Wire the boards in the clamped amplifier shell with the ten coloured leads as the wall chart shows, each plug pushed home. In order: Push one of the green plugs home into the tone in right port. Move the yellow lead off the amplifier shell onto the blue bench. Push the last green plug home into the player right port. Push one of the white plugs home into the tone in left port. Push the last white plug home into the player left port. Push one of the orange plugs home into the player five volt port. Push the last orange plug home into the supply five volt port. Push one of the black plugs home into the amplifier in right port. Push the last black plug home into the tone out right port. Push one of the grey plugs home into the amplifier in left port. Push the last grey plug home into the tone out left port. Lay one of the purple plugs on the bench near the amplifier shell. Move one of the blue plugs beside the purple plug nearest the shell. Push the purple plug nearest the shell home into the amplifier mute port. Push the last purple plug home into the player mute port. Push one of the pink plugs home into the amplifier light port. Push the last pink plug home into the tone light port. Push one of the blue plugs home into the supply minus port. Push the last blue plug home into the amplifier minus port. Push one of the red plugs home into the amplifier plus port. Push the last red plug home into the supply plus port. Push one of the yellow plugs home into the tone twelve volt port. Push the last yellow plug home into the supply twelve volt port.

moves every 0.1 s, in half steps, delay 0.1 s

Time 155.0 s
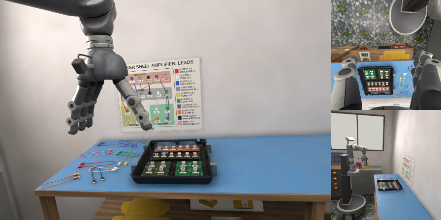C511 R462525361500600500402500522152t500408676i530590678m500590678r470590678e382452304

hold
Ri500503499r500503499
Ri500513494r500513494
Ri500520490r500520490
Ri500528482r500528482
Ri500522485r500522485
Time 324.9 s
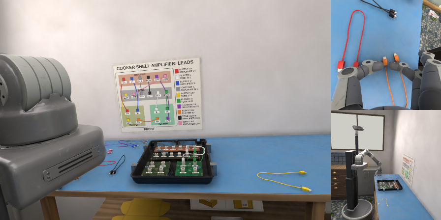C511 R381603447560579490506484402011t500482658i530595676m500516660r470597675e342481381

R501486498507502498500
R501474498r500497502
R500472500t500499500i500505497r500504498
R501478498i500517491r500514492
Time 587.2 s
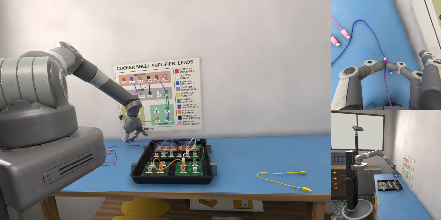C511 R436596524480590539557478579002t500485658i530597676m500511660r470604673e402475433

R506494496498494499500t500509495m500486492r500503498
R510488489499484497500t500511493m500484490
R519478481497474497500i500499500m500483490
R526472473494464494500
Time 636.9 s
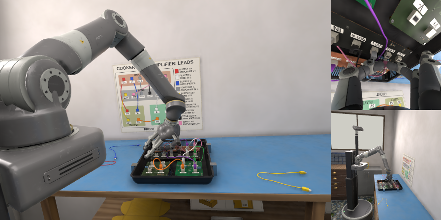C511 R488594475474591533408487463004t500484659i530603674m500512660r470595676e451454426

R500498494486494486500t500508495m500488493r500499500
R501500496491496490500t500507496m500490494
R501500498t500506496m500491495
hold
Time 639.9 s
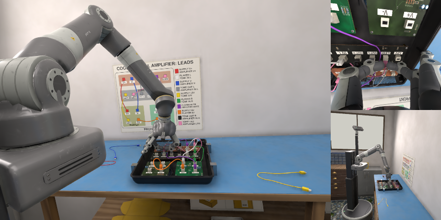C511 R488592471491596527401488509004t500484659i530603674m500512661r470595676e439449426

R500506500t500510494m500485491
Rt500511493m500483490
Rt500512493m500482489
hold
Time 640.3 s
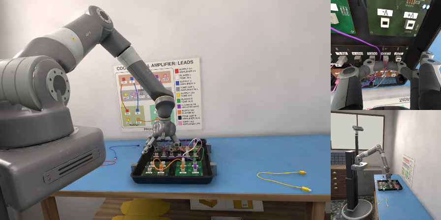C511 R488593471491596527401488509004t500484659i530603674m500512661r470595676e439450426

hold
R500500500
R500496500
R502484501500498500500
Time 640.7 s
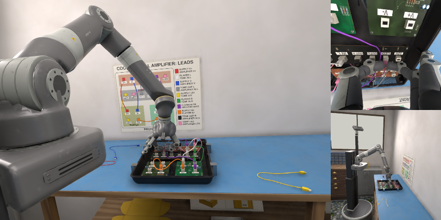C511 R488593471491596527401488509004t500485659i530603674m500512661r470595676e439450426

R504472501496494499500
R508454503491486495500t500509495m500486492r500499500
R514440503484476490500t500506496m500490495
R527432503477466486500t500507496m500489494
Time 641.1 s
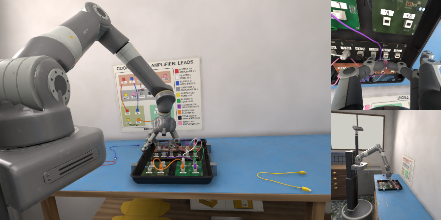C511 R489587471491597524401490504004t500485659i530603674m500512661r470594676e436447424

R542432502475460481500t500509495m500487493
R559442500472454477500t500510494m500485491r500501500
R573452496468450476500t500511493m500484490
R585464494466448475500t500512493m500482489
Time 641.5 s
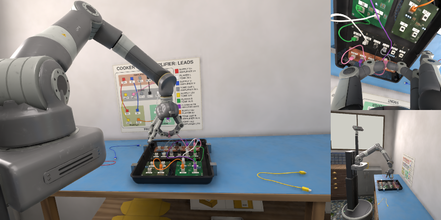C511 R498572471500600505403502474004t500485659i530603674m500512661r470594676e429446424

R592474492467448474500m500481488
R597484490469448474500
R598490488469448474500t500512492
R599498484471450475500
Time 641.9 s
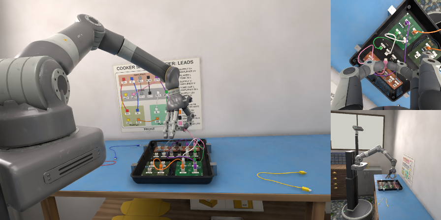C511 R518566469521597485422507438004t500485659i530603674m500512661r470595676e430456430

R597506483471450475500
R598514481473452476500
R596520481474454476500
R596524479476458479500e506564519
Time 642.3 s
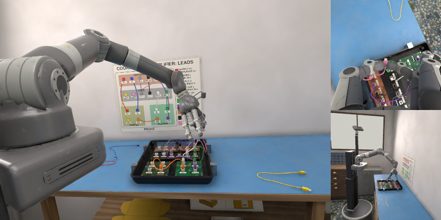C511 R540567465545586477452501412004t500485659i530603674m500512661r470595676e432467435

R596528481479462480500e510572519
R596534481485470482500e523570514
R595540478490478486500e537572511
R595548478493486491500
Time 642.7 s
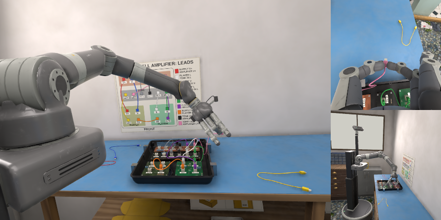C511 R562573461562575479478491403004t500485659i530603674m500512661r470595676e436481438

R591552481
R587556482501496498500
R583560482
R576558484
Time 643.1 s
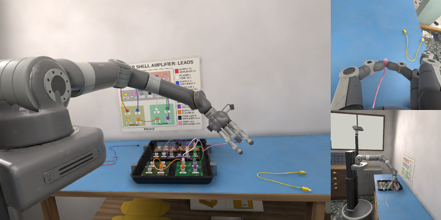C511 R582584457566572480483488402004t500485659i530603674m500512661r470595676e451495438

R568556488
R555552489
R541546493
R529536495
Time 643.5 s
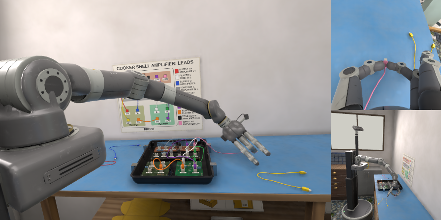C511 R595595455566572480484488402004t500485659i530603674m500512661r470595676e467507432

R520530497501500498500
R513522498t500511493m500484490
R506516500t500510494m500485492r500498501
R506516496t500511493m500484490
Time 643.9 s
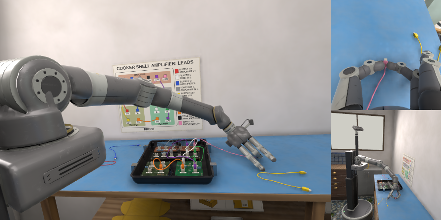C511 R601602454567572479483487402004t500485659i530603674m500512661r470597675e473514429

R506516496t500512492m500482489r500496502
hold
R505514498m500481489r500496502
hold
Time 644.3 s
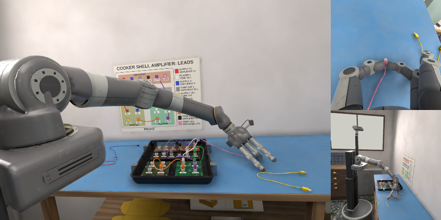C511 R602602454566572478483485402004t500485659i530603674m500512661r470598675e474515428

hold
R502502501500500500500
hold
R502502501
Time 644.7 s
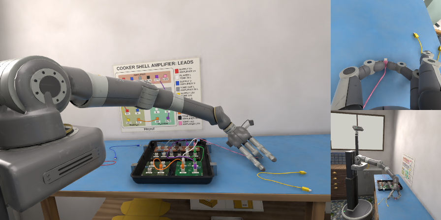C511 R602602454566572476483483403004t500485659i530603674m500512661r470598675e475516427

hold
hold
hold
R500500500500500500500
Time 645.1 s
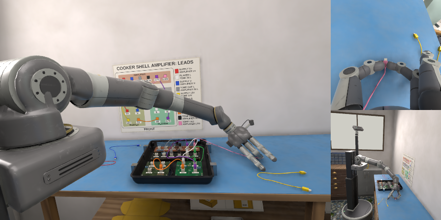C511 R602602454566571477483484403004t500485659i530603674m500512661r470597675e475516427

hold
hold
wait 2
Rt500508495i500503498m500487493r500499500
Rt500502499i500501499m500497499
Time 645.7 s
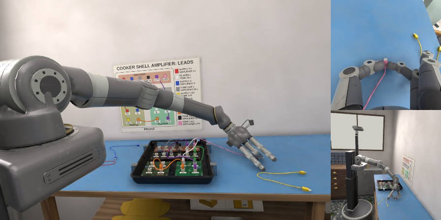C511 R602602454566571477483484403004t500485659i530603674m500512661r470597676e475516427

Rt500499500i500501500m500501500r500500501
Rt500497500m500503500r500500501
Rt500496500m500504500r500499500
Rt500494500i500504498m500507500r500502499
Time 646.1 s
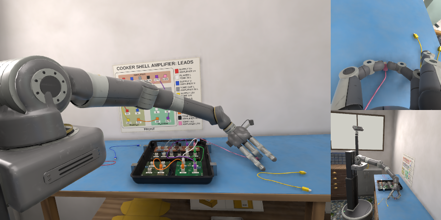C511 R602602454566571477483484403006t500483659i530602674m500513661r470598676e475516428

Rt500495499i500512492m500506499r500515491
Rt500497499i500516489m500504499r500517490
Rt500499499i500511492r500519487
Rr500515489
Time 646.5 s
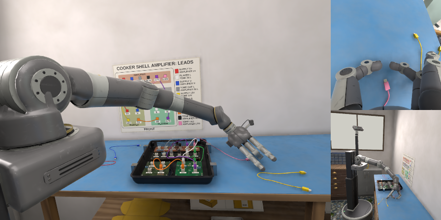C511 R602602454566571477483484403017t500479658i530611668m500519661r470608669e475516428

Ri500507494r500511491
Ri500507494
Ri500507494
R496502499506500500500r500504496
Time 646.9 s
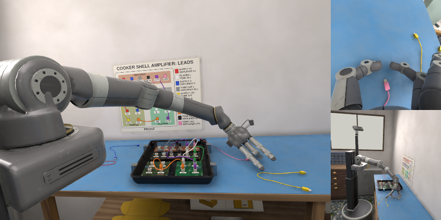C511 R602602454566571477483484403018t500478658i530621660m500519661r470622660e475516428

R492502497509498499500r500505496
R484490498505498498500
R477478500
R476472502
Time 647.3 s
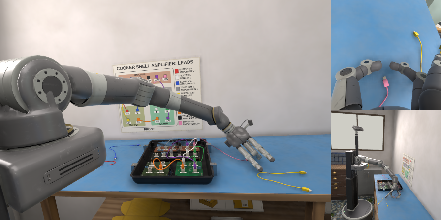C511 R600602454567572481484488402018t500478658i530625657m500519661r470623658e471513430

R478476501
R485484501
R489490500
hold
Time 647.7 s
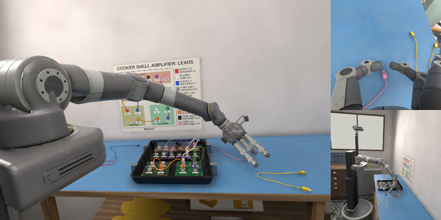C511 R595597454567572481484489402018t500478658i530625657m500519661r470625657e465508433

hold
hold
hold
R500488500500498500500t500502500m500498500
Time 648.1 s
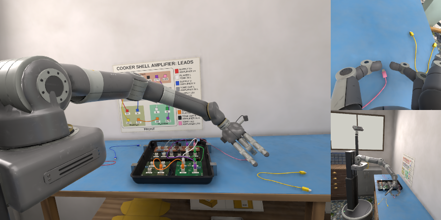C511 R595596454567572481484488402018t500478658i530625657m500519661r470625657e464507433

R498474499499496502500t500502499m500497498r500499501
R494456500501492503500t500505498i500497502m500492496r500496503
R490444499501490503500t500501500i500499500m500497499r500499501
R477440498499486502500t500503499i500498502m500494498r500497502
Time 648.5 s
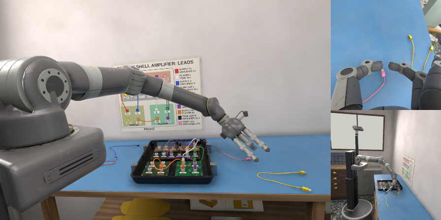C511 R594589454567572484489489401010t500481657i530623659m500515658r470623659e463501434

R465450496499484504500t500500501i500503498m500503502r500502498
R461476495501486504500
R461504495501488504500t500499501
R465534496499490502500
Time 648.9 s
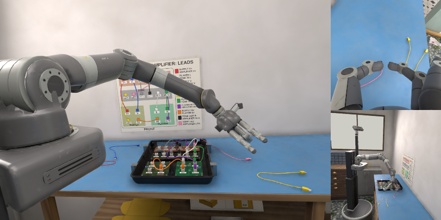C511 R586581453567574492500489401011t500482658i530624658m500516659r470623658e457485435

R471552498499494502500r500501499e494510506
R482558498e502524505
R494554500
R499542497500500500500
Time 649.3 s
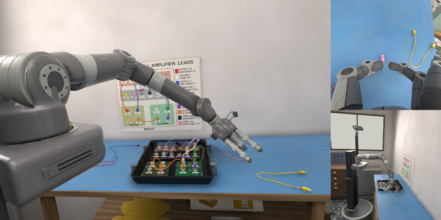C511 R581592453566575494504488401012t500481658i530624658m500517660r470624657e455486436

R500526500
R500514500
hold
hold
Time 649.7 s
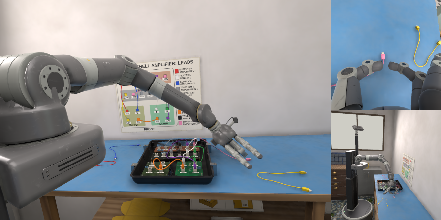C511 R581597453566575494504488401012t500481658i530624658m500517660r470625657e456491436

R498500499
hold
hold
R508502503
R516508503501500498500
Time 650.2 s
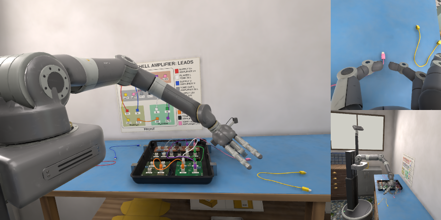C511 R581597453566575494504488401012t500481658i530624658m500517660r470625657e456491436

R523514502
R525518502499500497500
R520522503
R512522502
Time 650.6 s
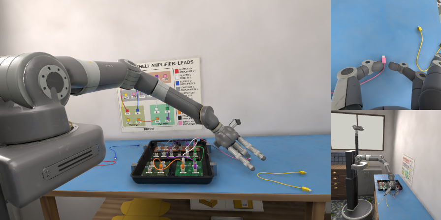C511 R585600453567574494504488401012t500481658i530624658m500517660r470625657e459496436

R508518501
R504516499
R502512501
R502508501
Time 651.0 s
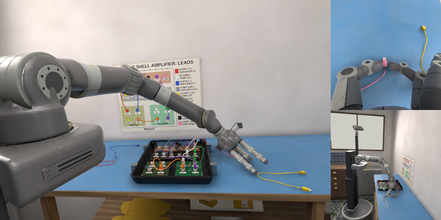C511 R588605454567574493504488401012t500481658i530624658m500517660r470625657e461501435

hold
hold
hold
R502506501t500498502
hold
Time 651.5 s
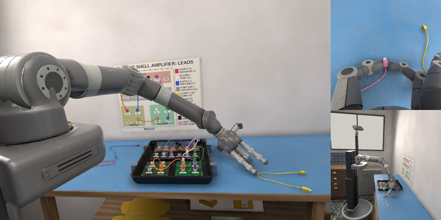C511 R588605454567574494504488401011t500482657i530624658m500517660r470625657e461501435

hold
Rt500502502m500496500
Rt500503501
Rm500495500
Rt500498501m500499500
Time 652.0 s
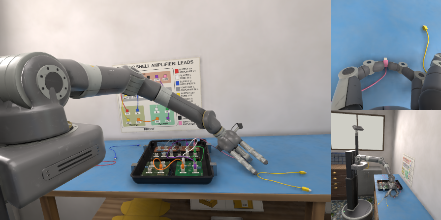C511 R588605455567574494504488401007t500485657i530624658m500514660r470625657e461502435

Rt500500499i500499500m500496498r500498502
Rt500502499i500496503m500493496r500494505
Rt500504498i500492506m500491495r500493506
R501504498t500505498i500493506r500492506
Rt500505498i500495504m500492496r500492506
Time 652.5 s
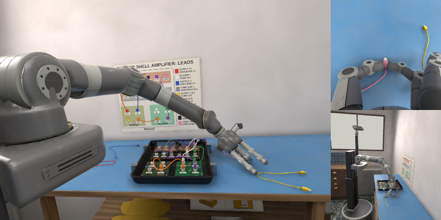C511 R588605454567574494504488401005t500484657i530616665m500513659r470622659e461502435

R501502498i500497502r500492506
R500496500i500497502r500492506
R500482500m500491496
R500470500i500498501r500492506
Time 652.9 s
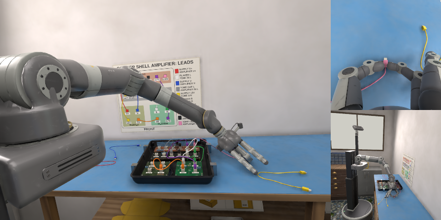C511 R588605454567574493504487401005t500484657i530609669m500513659r470618662e461502435

R500470500t500505498i500497502m500493496r500492505
R500476500t500503499m500496498r500492505
R500488500m500497498r500492505
Rt500502499i500501499r500493504
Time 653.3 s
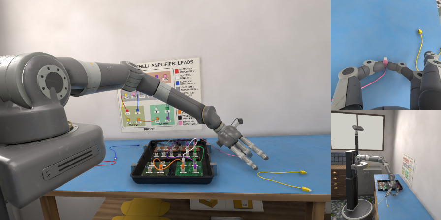C511 R588599454567574494504488401005t500484657i530607671m500512660r470609668e460497435

R500500500i500503498
Rr500498501
Rt500503499i500501499m500495498r500501500
R500496500t500506497i500501499m500491495
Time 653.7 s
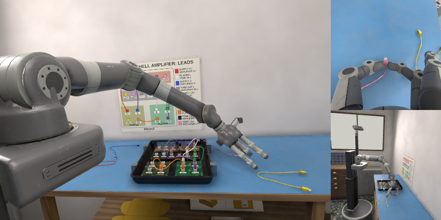C511 R588598454567574494504488401005t500484657i530609670m500512660r470601673e460496435

R498492499t500508496i500499500m500488494r500498501
R496486501i500496502r500495502
R494482500i500494504r500495502
R494478500i500492504r500495502
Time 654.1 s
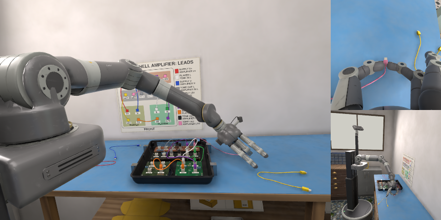C511 R588596454567574494504488401005t500485658i530607670m500512660r470600674e460495435

R495478502
R496480501
R496480501i500495502
R496484501
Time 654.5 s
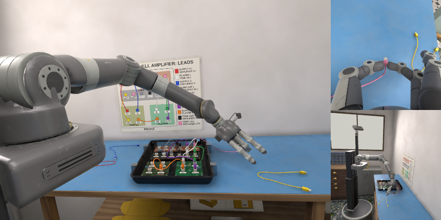C511 R586592455567574494504488401005t500485658i530599674m500512660r470596675e458491436

R498490499
hold
R500498500
hold
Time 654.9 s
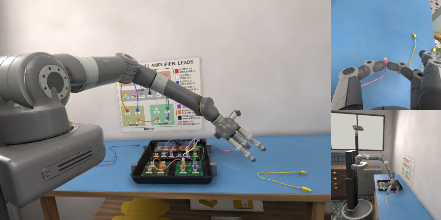C511 R586589455567574494504488401005t500485658i530596676m500512660r470596675e457489436

hold
R490498503501504504500
R476494507499512508500t500507496i500499501m500489494r500499501
R460484511499522515500t500506497m500490495
R443478516499530521500t500507496m500489494e494484500
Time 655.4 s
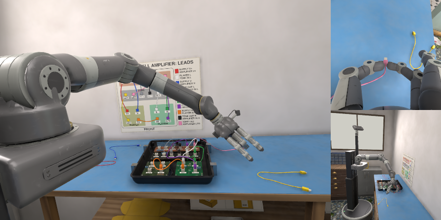C511 R583589455565576491500488401005t500485658i530595676m500512660r470595676e456489436

R430468518501538528500t500508496m500487493
R421460521505546534500t500509494m500485491
R412452522509550535500t500510494m500484490
R407450523510554537500t500511493m500483489
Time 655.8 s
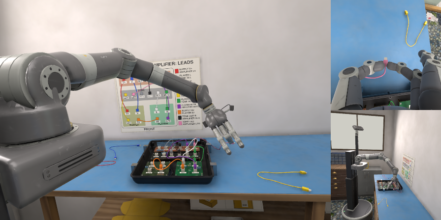C511 R568583459544587478475488404004t500484658i530595677m500512660r470595676e455483436

R403456523516556538500
R402464521519556536500m500483490
R395474520523554536500
R393482522527554533500
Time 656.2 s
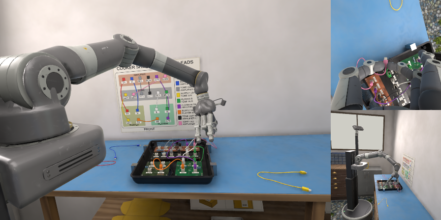C511 R545573464511597478441488420004t500484658i530595677m500512660r470595676e459471432

R389490520531556528500
R386496522532556524500
R385500521535556521500
R386504522538556518500
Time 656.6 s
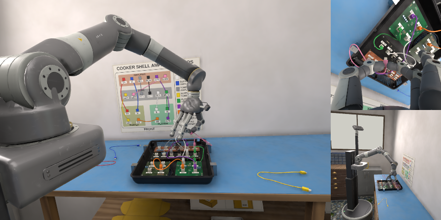C511 R521571469486599502415489448004t500484658i530595677m500512660r470595676e454455427

R387512520538554513500
R387518520537552509500
R401526516532544505500
R418534511525536500500e488472479
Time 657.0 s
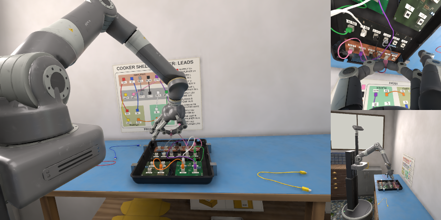C511 R496573475485592536402490484004t500484658i530595677m500512660r470595676e443440420

R436544507519528500500e500492494
R450552504513520500500
R465554503509512499500
R480550502
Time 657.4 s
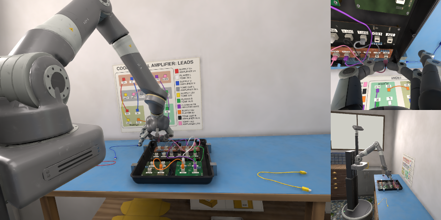C511 R481582478495585552401491505004t500484658i530595677m500512660r470595676e441438419

R494540500
R500528500500500500500t500510495m500485492
R500514500t500507497i500499500m500490495r500499500
R498506499t500506497m500492496
